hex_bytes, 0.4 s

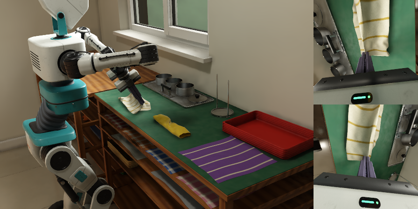R -115 646 1765, 43 88 17, 82 -47 34, 1. L -185 650 1983, 43 89 17, -82 46 -33, 2. Base. Camera 702, -2 35 94, 100 5 0

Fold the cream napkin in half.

800800800800800800FFF8007FB80C8077FE7F0FFF800800800
